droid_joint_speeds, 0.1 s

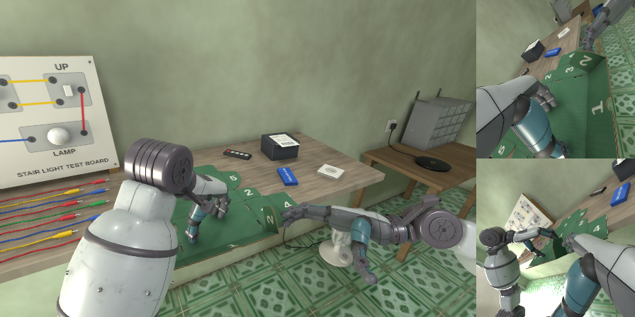R joints 95 74 -43 125 117 -30 54, 690 -144 865, -16 96 -23, 99 15 -7, 119, tips 21 -45 130, 33 162 129, 6 160 132. L joints 113 17 -30 93 58 -102 -10, 877 30 843, 11 6 -99, -55 83 -1, 81, tips 21 -7 153, 30 -108 154, 6 -108 154. Torso joints 98. Base. Camera 454 161 1250, 79 -40 -46, -44 -90 2

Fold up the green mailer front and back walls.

[0.00, 0.00, 0.00, -0.01, 0.01, 0.00, -0.01, 0.00, 0.000, 0.000, 0.000, 0.000, 0.000, 0.000, 0.000, 0.000, 0.000, 0.00, 0.00, 0.00, -0.01, 0.00, 0.00, 0.00, 0.31, 0.000, 0.000, 0.000, 0.000, 0.000, 0.000, 0.000, 0.000, 0.000, 0.000, 0.000, 0.000, 0.00]
